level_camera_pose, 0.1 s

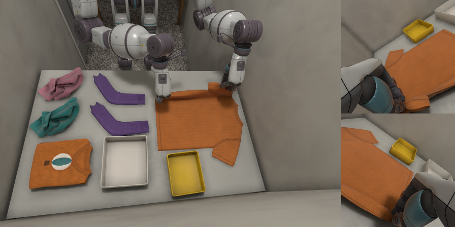R 57 760 446, -2 99 12, 9 13 -99, 0, tips 20 48 153, 29 63 155, 6 62 154. L 350 695 491, -1 99 12, -14 -12 98, 0, tips 21 -47 154, 31 -63 155, 6 -61 153. Base. Camera 822, 12 90 42, 99 -13 0
R514690361498599512509513401000t500500500i500500500m500500500 L587674373499599512486488598000t500500500i500500500m500500500 B500500500

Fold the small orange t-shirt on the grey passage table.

R514689359497598517509518402000t505529488i499480491m501493496 L588672366498598517491482598000t504470487i498521491m501506496
